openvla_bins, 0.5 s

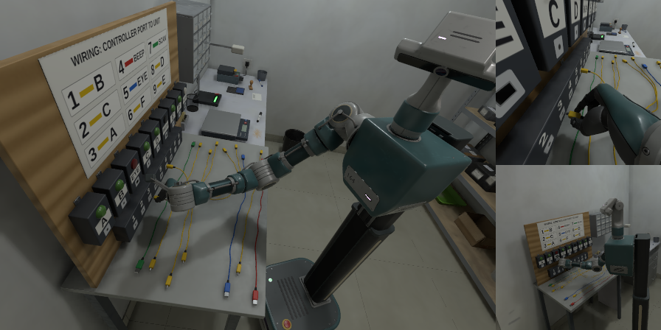R -325 118 865, -68 51 53, 12 -64 76, 1, tips 15 36 124, 16 59 125, 6 45 63, -10 43 56, -22 42 51. Base. Camera 1562, 15 -75 -65

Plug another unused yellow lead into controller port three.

120 128 127 128 128 128 0 129 129 128 128 128 128 128 128 128 128 128 128 128 128 128 128 128 128
